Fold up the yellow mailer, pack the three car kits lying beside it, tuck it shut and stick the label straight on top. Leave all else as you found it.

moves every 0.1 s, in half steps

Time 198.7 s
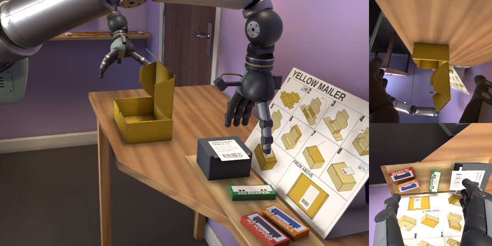C522 R543594470500600500466500594126t500426645i523572647m500572647r477572647e477511438 L454609629525564427595500532126t500597630i523405633m500404633r477405633e361542667

R546546448500482500500 L509552464
R562560431502478499500 L515566455
R569566425501478498500 L515560450
R563568429499478498500 L515546450
R544576449499484498500 L514532453
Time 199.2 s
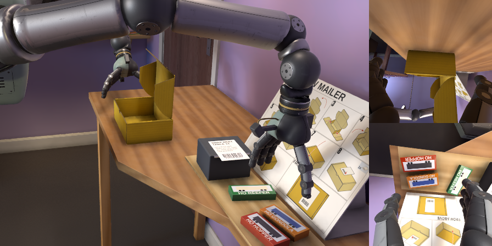C522 R561612452499600500447499585126t500426645i523572647m500572647r477572647e485524447 L459625616524564427595500532126t500597630i523405633m500404633r477405633e368544667

R525580470499490496500e525582524 L512526453
R508570485e515566510 L512522451
R500554494e508542506 L514520453
R498528499e503518503 L511516464
R496508501 L506512476
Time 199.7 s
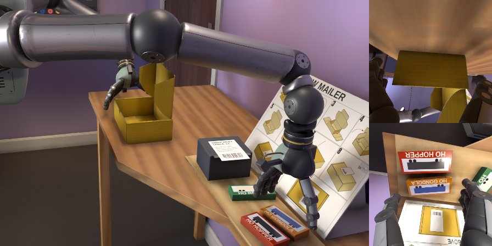C522 R564627449500600500445500583126t500426645i523572647m500572647r477572647e489537449 L462630604525564427595500532126t500597630i523405633m500404633r477405633e375546667

L501504489
L499500496
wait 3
R496498499
L498498501
L499498502
hold
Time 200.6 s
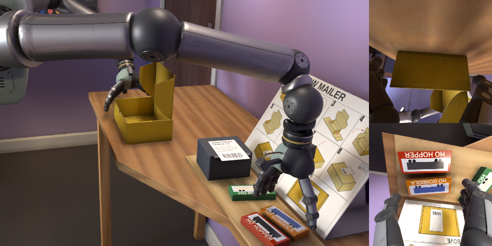C522 R564627449500600500445500583126t500426645i523572647m500572647r477572647e489537448 L463631604525564427595500532126t500597630i523405633m500404633r477405633e376546667

hold
hold
R495510495
R494522491e504532507
R494530491e505536509
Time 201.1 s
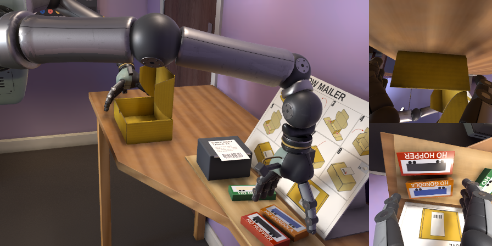C522 R563630448500600500445500583126t500426645i523572647m500572647r477572647e489539448 L463631604525564427595500532126t500597630i523405633m500404633r477405633e376546667

R494532493501502502500e507528511 Le504504501
R495526497
R496516499
R496504501
hold
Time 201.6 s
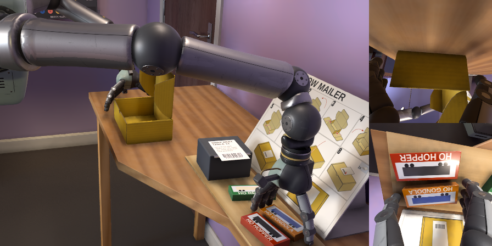C522 R563635448499600500446500584126t500426645i523572647m500572647r477572647e489544449 L463631604525564427595500532126t500597630i523405633m500404633r477405633e376547667

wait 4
R495496497
hold
hold
hold
Rt500504500i500497500m500497500r500497500 Lt500498502i500504502m500504502r500504502
Rt500508500i500493500m500494500r500494500 Lt500495505i500507505m500507505r500507505
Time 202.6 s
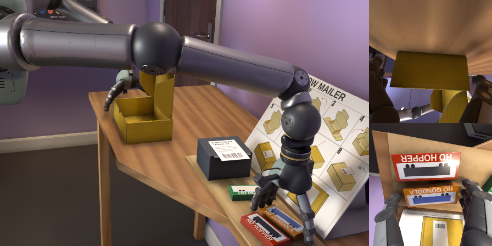C522 R563635448499600500446500584126t500427645i523571647m500571647r477571647e489543448 L463631604525564427595500532126t500596630i523406634m500405633r477406633e376547667

R496498499t500511500i500491500m500491500r500491500 Lt500492507i500510507m500510507r500510507
Rt500511500i500490500m500490500r500490500 Lt500489508i500511508m500511508r500511508
Rt500506501i500499500m500498500r500498500 Lt500488509i500512508m500510507r500512508
Rt500500501i500501500 Lt500488508i500505504m500507504r500506504
Rt500504502i500499501m500499501r500499501 Lt500499500i500506503m500507504r500500499
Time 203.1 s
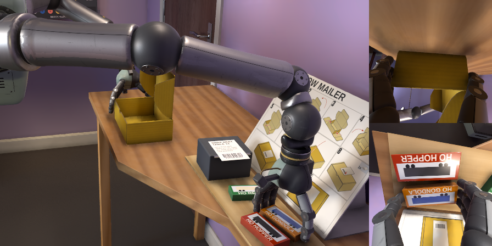C522 R563635447500600500446500584109t500436645i523563647m500563647r477563647e489543448 L463631604525564427595500532126t500586639i523420644m500418643r477418642e376547667

Rt500507502i500496501m500497501r500496501 Lt500496502i500502500m500503501r500503501
Rt500509502i500494501m500495501r500494501 Lt500493503i500503501m500504502r500507503
Rt500508501m500495500 Lt500489505i500503501m500505502r500508504
Rm500495500 Lt500490505
Lm500505502
Rt500508500i500495500r500495500
Rm500495501
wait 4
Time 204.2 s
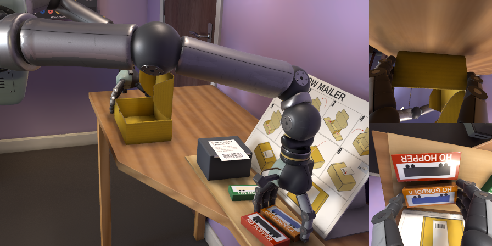C522 R563635447499600500446500584105t500438645i523560647m500561647r477561647e489543448 L463631604525564427595500532126t500584640i523423645m500421643r477420643e376547667

R496482499
R496464499
R496436501
R494414502 Lt500492503i500503501m500505502r500505502
R486410510
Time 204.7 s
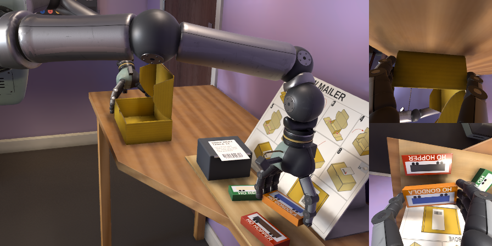C522 R563625447500600500446500584105t500438645i523560647m500561647r477561647e488536448 L463631604525564427595500532126t500584640i523423645m500421643r477420643e376547667

R472422520500502500500t500509502r500495501
R450456537500504500500
R432480554500504500500
R422492565501506502500
R418496570501506502500e478488458
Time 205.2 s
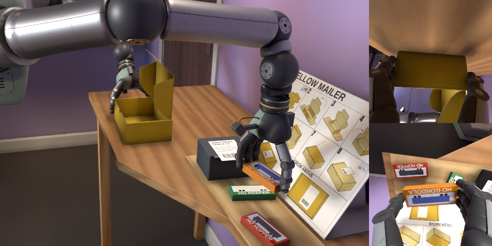C522 R549611459500600500449500586105t500438646i523560647m500561647r477561647e481526433 L463631604525564427595500532126t500584640i523424645m500421643r477420643e376547667

R418498572500506500500e480478472
R418498572500506500500e485480483
R416500571501506502500e491490490
R417500568501506502500e497496497
R420500570501506502500e498482507
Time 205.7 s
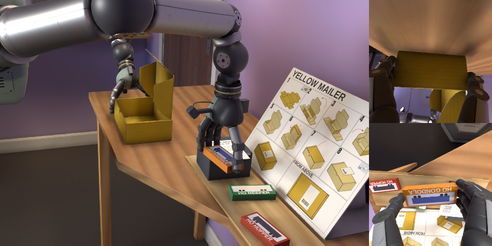C522 R527612479501600500454501589105t500438646i523560647m500561647r477561647e477522427 L463631604525564427595500532126t500584640i523424645m500421643r477420643e376546667

R420498570501506502500e500478516
R418498570501506502500e505486519 Lt500493504i500504502r500504502
R418498570501506502500e510496522
R420498570502506499500e512494530
R418500570502506499500e512488538
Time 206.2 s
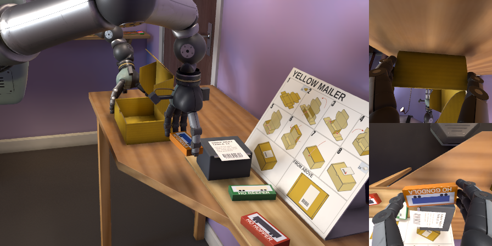C522 R505612498501600500459500591105t500438646i523560647m500561647r477561647e478518432 L463631604525564427595500532126t500584640i523424645m500421643r477420643e376547667

R420500570501506502500e517490547
R418498572501506502500e519494555
R420500570500506500500e519492561
R421500569500506500500e518490566 L498498499502500499500
R430498577501506502500e518492580
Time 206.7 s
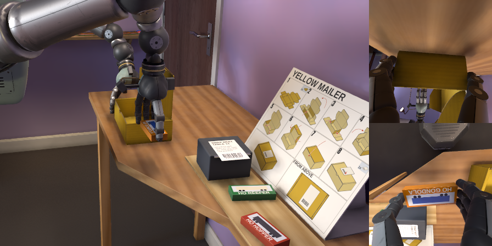C522 R483612517501600500464501593105t500438646i523560647m500561647r477561647e482515448 L463631604525564428595500532126t500584640i523424645m500421643r477420643e376546667

R440500585e515494591
R454502591502504499500e510498599 L499500498
R462502597502504499500e505502602
R467502600e499504604
R467502600501502502500e494506605
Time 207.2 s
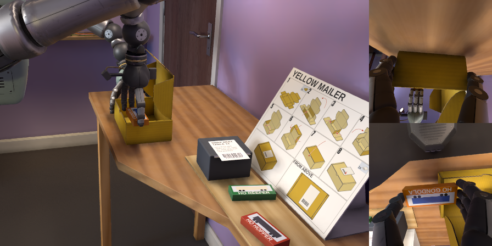C522 R470613543500600500468500595105t500438646i523560647m500561647r477561647e484514476 L463631604525565428595500532126t500584640i523425645m500421643r477420643e376546667

R469502600e486508601
R476502600502502499500e479508599
R499502596502502499500e477510589
R523504591e476514579
R530506573e478514562
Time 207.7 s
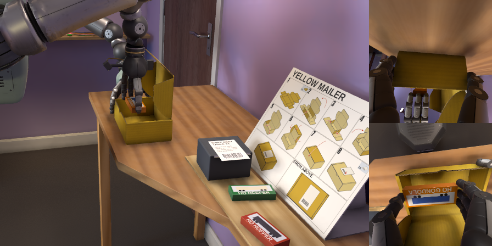C522 R468614571500600499469501595105t500438646i523560647m500561647r477561647e479517501 L463631604525565428595500532126t500584640i523425645m500421643r477420643e376546667

R525504553
R513500525
hold
hold
Lt500494503m500505502
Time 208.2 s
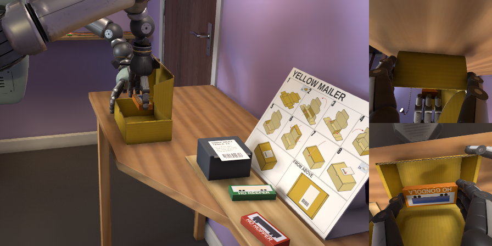C522 R472615578500600500469500595105t500438646i523560647m500561647r477561647e476518508 L463631604525565428595500532126t500584640i523424645m500421643r477420643e376546667

R499498498
hold
R499504498
R499514496
R499528496
R499546498
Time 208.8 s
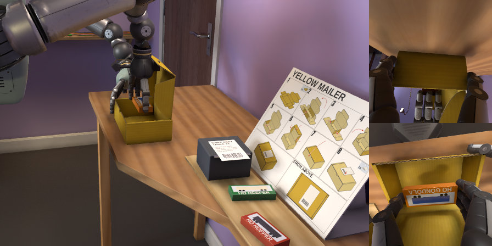C522 R472618578500600500469500595105t500438646i523560647m500561647r477561647e477520508 L463631604525565428595500532126t500584640i523425645m500421644r477420643e376546667

R499558498
R499560498
R499556498
R499542498
R499528496
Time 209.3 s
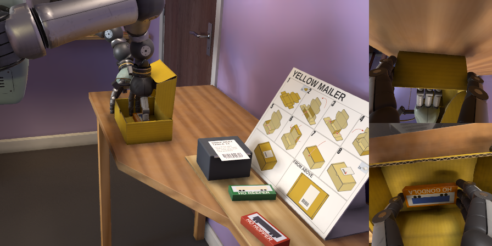C522 R472633578500600500469500595105t500438646i523560647m500561647r477561647e479529511 L463631604525565428595500533126t500584640i523425645m500422644r477420643e376546667

R499516496
R499510498
R499504498
hold
hold
Rt500505501i500497501m500498501r500497501
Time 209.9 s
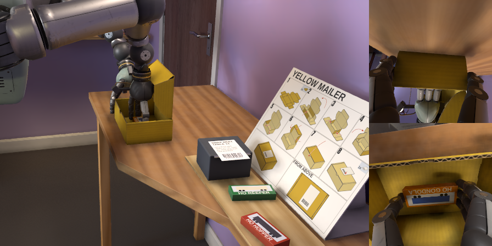C522 R472635578501600500469500595105t500438646i523560647m500561647r477561647e479531511 L463631604525565428595500533126t500584640i523425645m500422644r477420643e376546667

R499498498t500501500i500499500m500499500r500499500
R499496498t500499500i500501500m500501500r500501500e497494503
R499490496
R497476497t500499500i500501500m500501500r500501500
R495460495i500501500m500501500r500501500
